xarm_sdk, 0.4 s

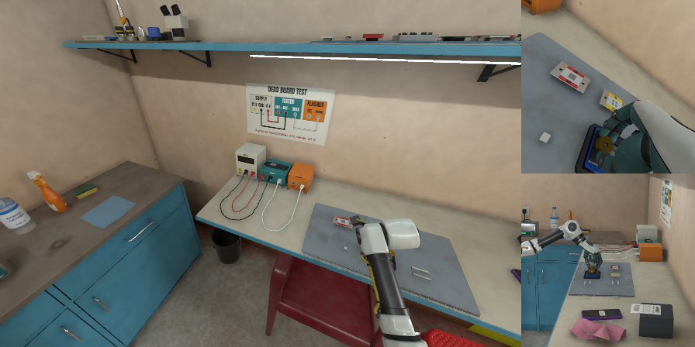R 523 -375 49, 0 0 -100, 88 -48 0, 18, tips 15 32 123, 24 65 125, 6 65 125, -10 40 63, -21 40 56. Base. Camera 84 -1 653, 82 3 -56, 4 -100 0
arm.set_servo_cartesian([522.9, -375.1, 48.8, -180.0, 0.2, 61.6])
arm.set_gripper_position(157)
arm.move_thumb(14.8, 31.9, 123.4)
arm.move_index(24.1, 64.5, 125.1)
arm.move_middle(6.2, 64.7, 124.6)
arm.move_ring(-9.5, 40.1, 62.6)
arm.move_little(-21.1, 40.1, 56.1)
base.move(0.0, 0.0, 0.0)

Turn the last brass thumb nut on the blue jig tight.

arm.set_servo_cartesian([523.8, -374.2, 49.1, -179.9, -0.2, 51.6])
arm.set_gripper_position(19)
arm.move_thumb(18.0, 57.7, 113.5)
arm.move_index(21.8, 49.8, 120.2)
arm.move_middle(5.1, 51.7, 119.6)
arm.move_ring(-9.7, 40.2, 58.6)
arm.move_little(-21.0, 40.4, 53.3)
